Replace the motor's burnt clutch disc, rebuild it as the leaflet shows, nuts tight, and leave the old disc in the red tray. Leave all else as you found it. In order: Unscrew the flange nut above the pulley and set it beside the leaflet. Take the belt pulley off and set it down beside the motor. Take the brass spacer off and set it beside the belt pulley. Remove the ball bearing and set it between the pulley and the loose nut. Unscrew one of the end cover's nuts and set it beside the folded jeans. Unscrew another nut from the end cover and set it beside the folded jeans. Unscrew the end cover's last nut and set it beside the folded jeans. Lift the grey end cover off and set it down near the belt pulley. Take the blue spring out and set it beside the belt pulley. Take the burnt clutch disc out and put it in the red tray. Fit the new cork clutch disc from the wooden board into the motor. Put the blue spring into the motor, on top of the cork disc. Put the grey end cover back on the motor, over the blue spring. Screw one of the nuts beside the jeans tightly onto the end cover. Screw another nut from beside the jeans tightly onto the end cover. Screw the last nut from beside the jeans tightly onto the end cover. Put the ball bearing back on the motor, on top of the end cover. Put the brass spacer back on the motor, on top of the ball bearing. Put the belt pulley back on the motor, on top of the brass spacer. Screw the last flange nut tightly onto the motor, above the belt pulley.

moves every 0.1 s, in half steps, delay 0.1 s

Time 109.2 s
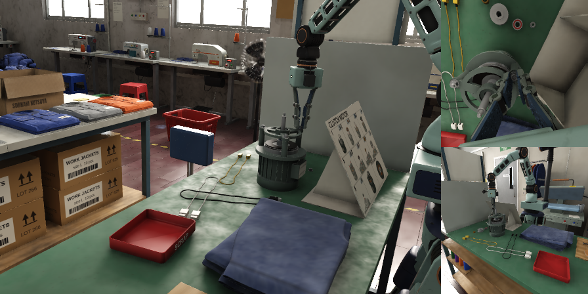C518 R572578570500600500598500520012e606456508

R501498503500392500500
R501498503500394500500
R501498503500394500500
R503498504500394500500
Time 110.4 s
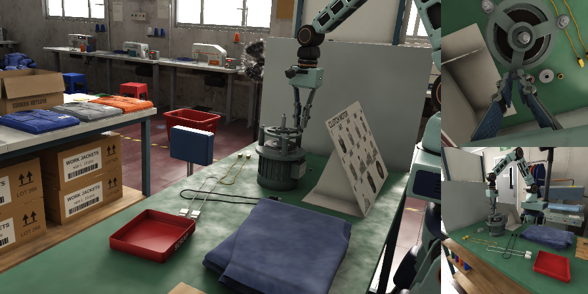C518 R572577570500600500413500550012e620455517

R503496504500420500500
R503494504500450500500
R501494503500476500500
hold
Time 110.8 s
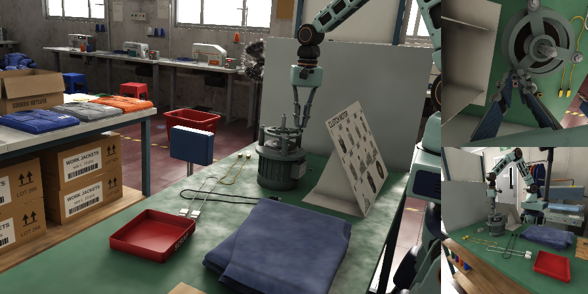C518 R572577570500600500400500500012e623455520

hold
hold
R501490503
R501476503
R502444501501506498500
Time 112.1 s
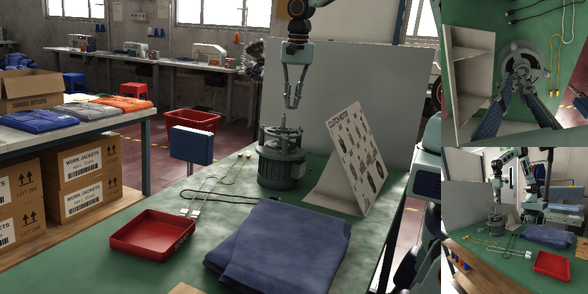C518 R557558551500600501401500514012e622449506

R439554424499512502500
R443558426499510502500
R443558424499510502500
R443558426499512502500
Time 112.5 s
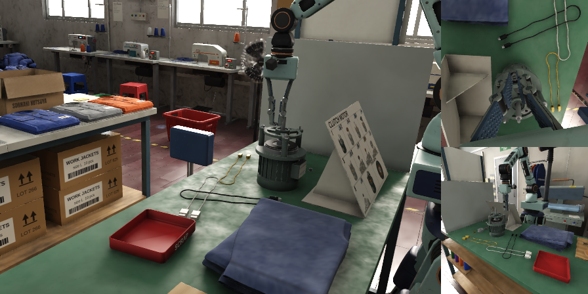C518 R544569534501600500403501522012e613452506

R443560426499512502500
R443558426501510503500
R443558428502510501500
R443558426500512500500
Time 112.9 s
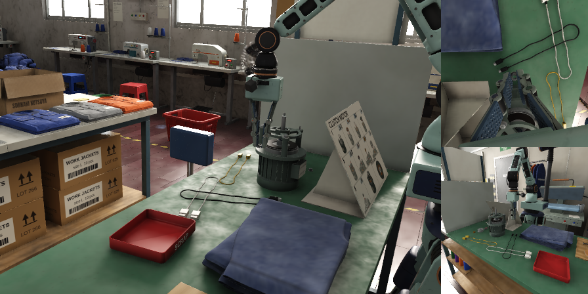C518 R531582518500600500405500531012e600458505

R441560425499512502500
R441560425499510502500
R443558426501510503500
R443558426501512503500
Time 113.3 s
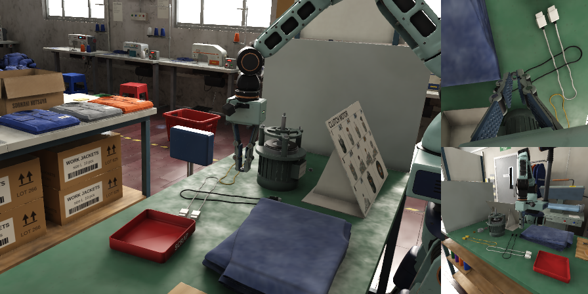C518 R519595502501600500408501539012e585468501

R445562429499512502500
R459576447499510502500e444558464
R473590465499510502500
R486580482499510502500
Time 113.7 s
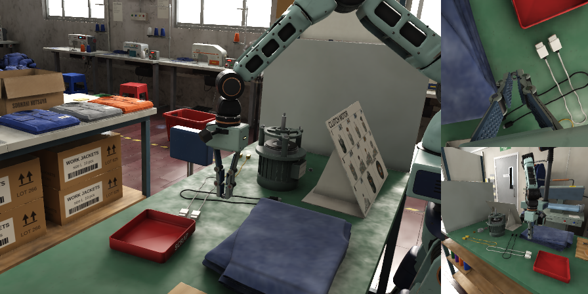C518 R508610488501600500411501546012e572480493

R495562496499508502500
R500542500
R502526501
R502512501
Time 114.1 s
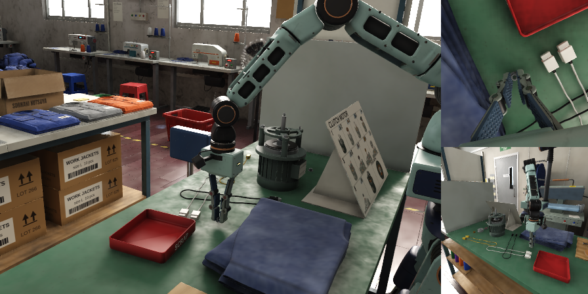C518 R506624485501600500414501551012e566490491

hold
hold
R499502502500500500511
hold
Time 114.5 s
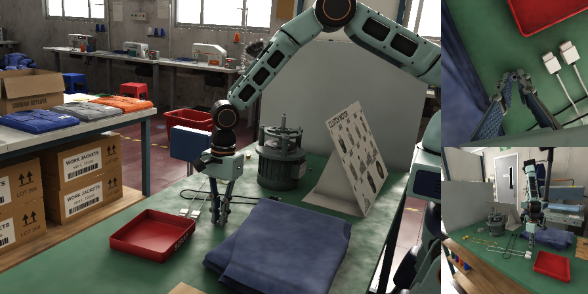C518 R506625485500600500414500551012e565490491

hold
hold
R501490498500504500500
R500474500500514500500
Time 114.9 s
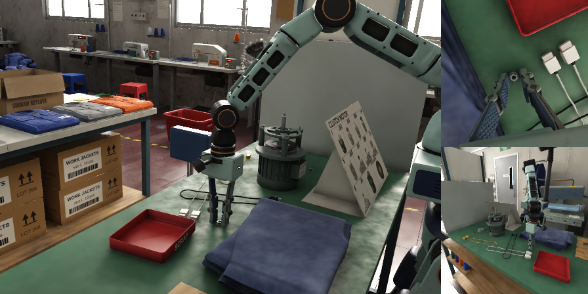C518 R506625486500600500414500551023e565491491

R500464500500524500500
R500462500500530500500
R501462498500536500500
R501462498500538500500
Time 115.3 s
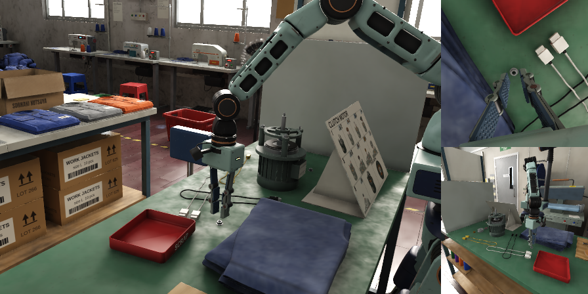C518 R506618486500600500425500567023e568486489

R502464501500538500500
R503466504501538498500
R504468506501538498500
R507470508500538500500
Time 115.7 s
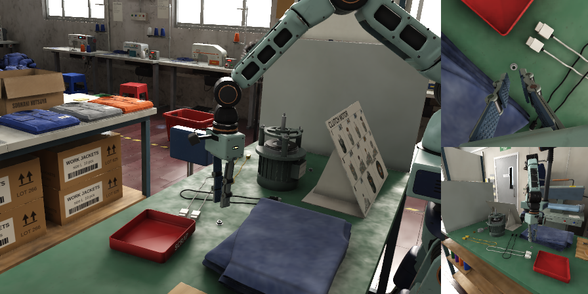C518 R506610486500600500448500585023e571480486

R513474515500536500500
R515476519500536500500
R519480520500538500500
R518480522500538500500
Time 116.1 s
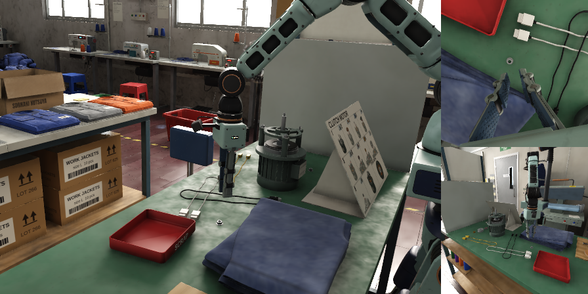C518 R509604489500600500473500596023e574475485

R520482523501538498500
R520482523501536498500
R520482523498536499500
R519480525500538500500
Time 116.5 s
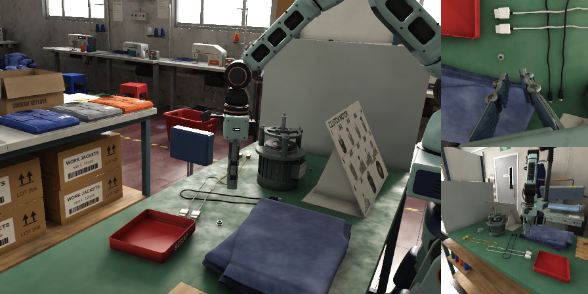C518 R513600494500600500502500600023e578471484

R521482526500538500500
R521480521500536500500
R522480524501536498500
R520480523500538500500
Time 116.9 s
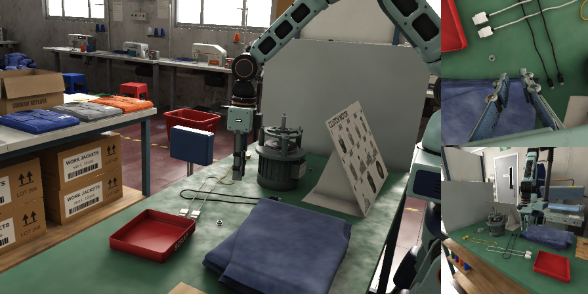C518 R518596499500600500530500596023e581467484

R520482523500538500500
R521482526500538500500
R522482524499536497500
R522482524499536497500
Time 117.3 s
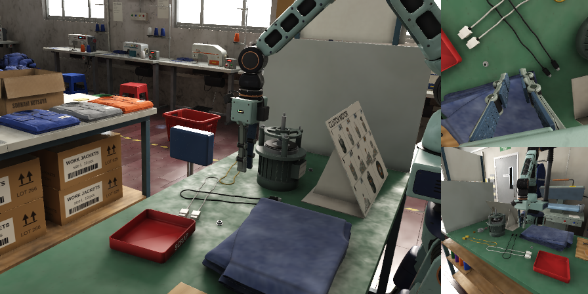C518 R522592505500600500555500583023e585464484

R520480523500538500500
R520480523502538501500
R520480523500538500500
R519482525501538498500
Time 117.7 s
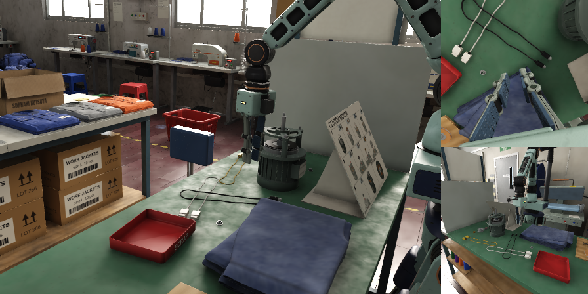C518 R527588510500600500577500564023e589461483

R521482526501538498500
R521482521500536500500
R520482523500536500500
R519480525500538500500
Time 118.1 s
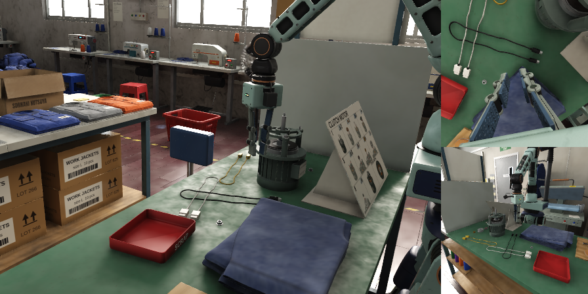C518 R531584515500600500591500541023e592458483

R519480525500538500500
R522482524500536500500
R522482524501538498500
R520480523499538497500
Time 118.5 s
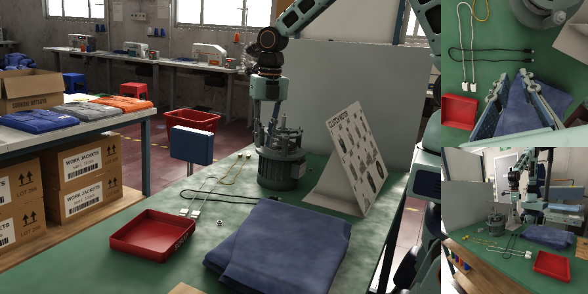C518 R536579520500600500599500513023e595456483

R518480522500536500500
R519480525500536500500
R522482524500538500500
R521484526500538500500
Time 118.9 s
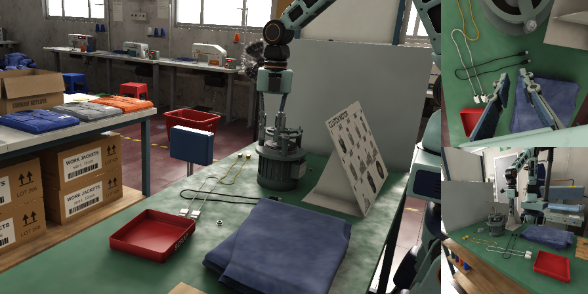C518 R540575525500600500599500485023e598454483

R522484524501538498500
R522484524501538498500
R521486526500536500500
R521488526500536500500
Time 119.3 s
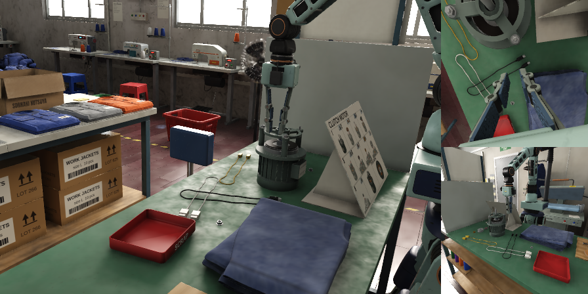C518 R545571530500600500590500457023e601453482

R523488526500538500500
R523490526500538500500
R523492526500538500500e497500496
R524492529501538498500e495502496
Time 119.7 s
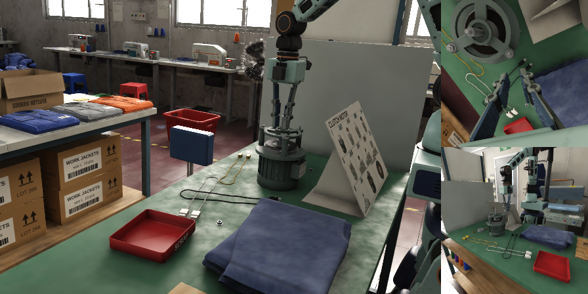C518 R550569536500600500575500434023e603452483

R523494526501538498500
R523498526500538500500
R518512522500530500500
R512532512500516500500
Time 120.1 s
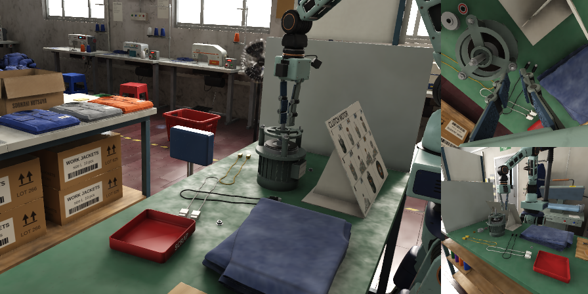C518 R555568542500600500553500415023e602452483

R505536504501506498500
R501518503
hold
R500500500
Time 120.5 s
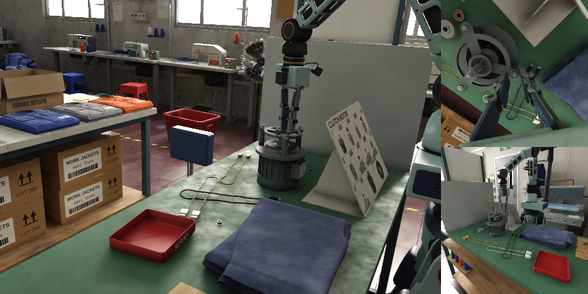C518 R556573543501600500549500413023e599454484

hold
R498506499
R497516501
R499522502499502502500
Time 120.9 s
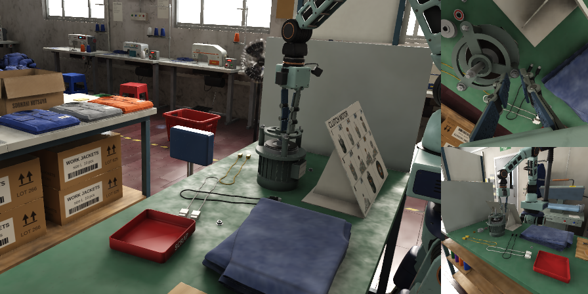C518 R556574543500600500549500413023e599454484

R500518500
R500510500500500500500
hold
R500502500
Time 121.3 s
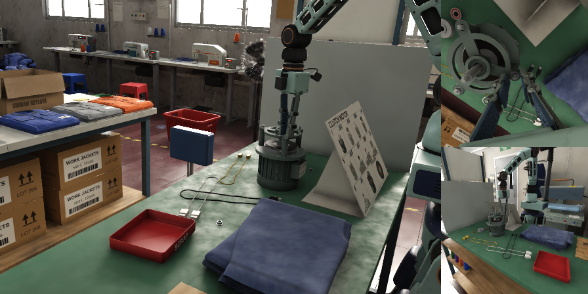C518 R555578543500600500549500413023e597455485

R500500500500500500491
hold
hold
hold
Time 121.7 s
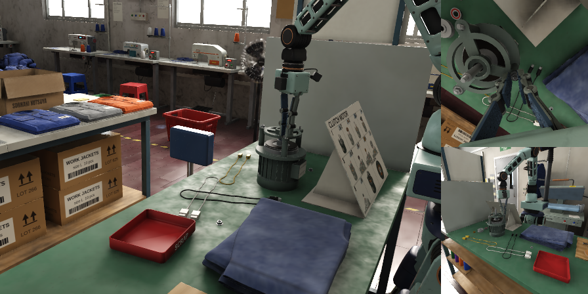C518 R555578543500600500549500413014e596455485

hold
R500506500
R500512500500500500486
hold
hold
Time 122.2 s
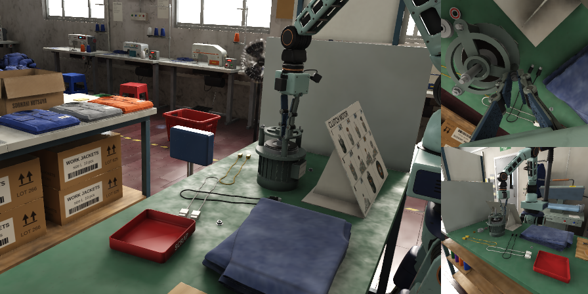C518 R556579543500600500549500413013e596456485

hold
hold
hold
hold
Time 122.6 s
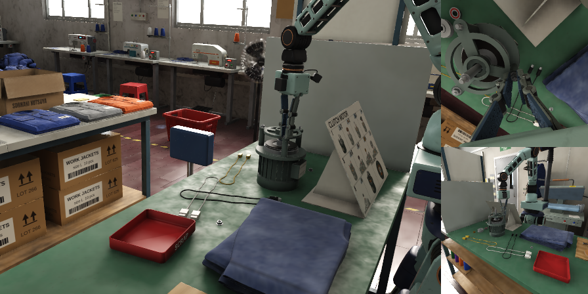C518 R556579543500600500549500413012e596456485

hold
R499506502500484500500
R499506502500468500500
R499506502500460500500
R499506502500458500500
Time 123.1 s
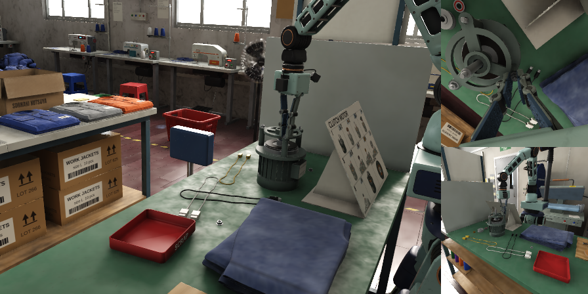C518 R556579543500600500561500421012e597455486

R499502502500460500500
R499500502500456500500
R499498502500434500500
R499498502500408500500
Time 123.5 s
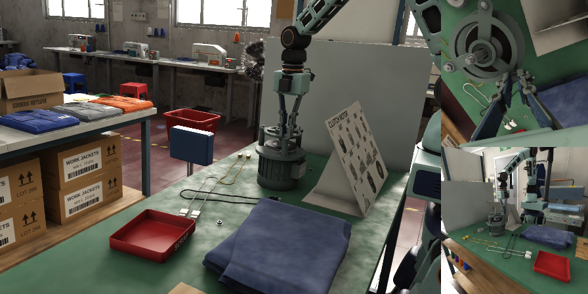C518 R555579543500600500584500446012e598455488

R499498502500400500500
R501498503499398502500
R501498503499398502500
R501498503500396500500
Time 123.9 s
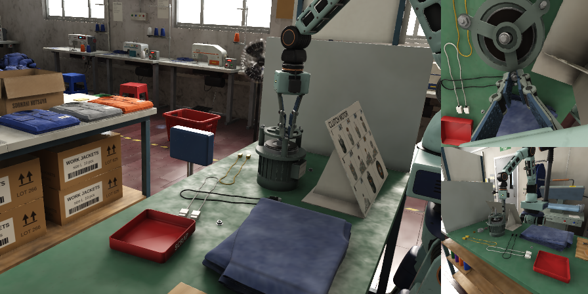C518 R555579543500600500598500518012e602453492

R501498503502396501500
R501498503500398500500
R501498503500396500500
R501498503500396500500
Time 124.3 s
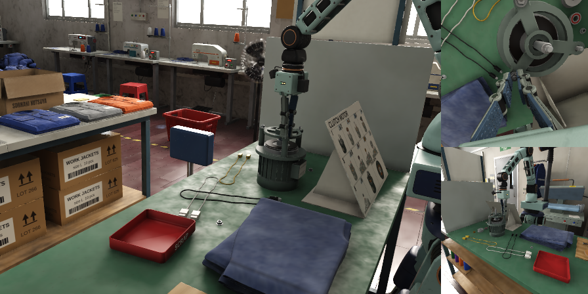C518 R555579543500600500558500582012e605453496

R501498503500398500500
R501498503500398500500
R501498503502396501500
R502498505502398501500
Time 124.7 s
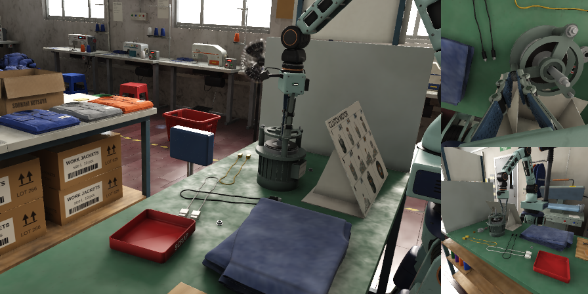C518 R555579543500600500484500599012e608452500

R502498505500398500500
R502498505500398500500
R502498505500396500500
R502496505502396501500
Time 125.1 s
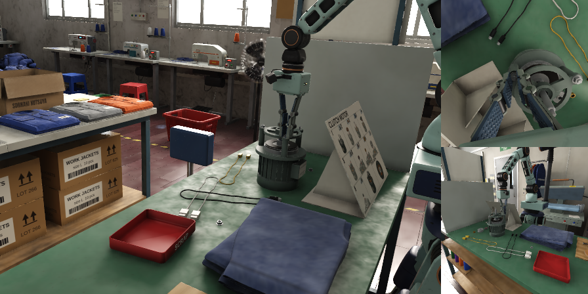C518 R555579543500600499420500560012e611452504

R502496505502398501500
R502496505502404501500
R502496505502440501500
R499494506502482501516
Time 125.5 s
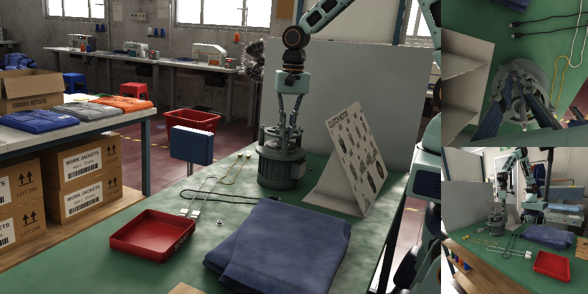C518 R555579543500600500400500492012e614452508

R499494506502522501500
R502498501500552500500
R501502498500580500500
R501500498500600500500
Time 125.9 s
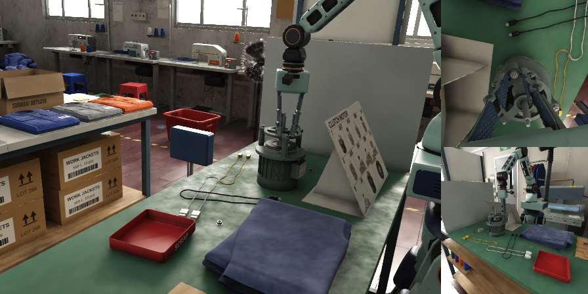C518 R556578543500600500401500516028e614452507

R501500498500608500500
R500500500500610500500e481500475
R498500499500610500500
R498500499500612500500
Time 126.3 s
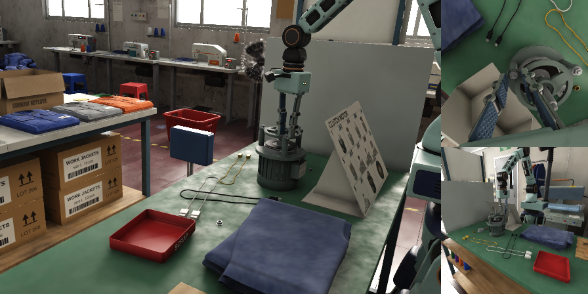C518 R555578543500600500443500582028e611452503

R500500500500612500500
R502500501500612500500
R500500500500610500500
R501502498500610500500
